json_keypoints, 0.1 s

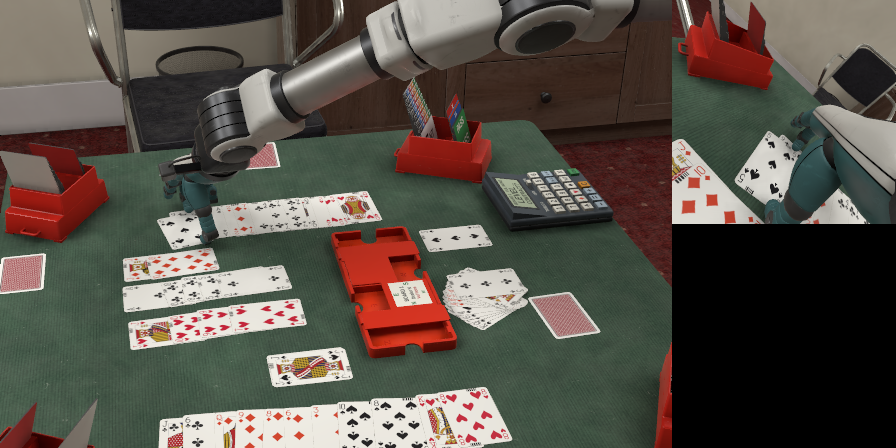R 1055 -256 11, 1 -7 -100, 29 -95 7, 90, tips 14 8 118, 23 127 113, 4 99 125, -10 40 66. Camera 1093 1008 735, -16 -85 -50, -98 19 0
{"arm": {"points": [1053.9, -247.4, 130.8, 1039.5, -203.8, 7.1, 1071.3, -308.5, 15.1], "thumb": [14.1, 8.1, 117.5], "index": [23.2, 126.9, 113.1], "middle": [4.2, 98.8, 125.3], "ring": [-10.1, 40.2, 65.9]}}

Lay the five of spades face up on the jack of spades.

{"arm": {"points": [1053.6, -248.2, 124.0, 1039.4, -204.8, 0.8, 1070.3, -307.1, 7.8], "thumb": [14.7, 8.1, 117.9], "index": [23.2, 127.0, 113.0], "middle": [4.0, 88.8, 125.8], "ring": [-10.2, 40.2, 66.4]}}
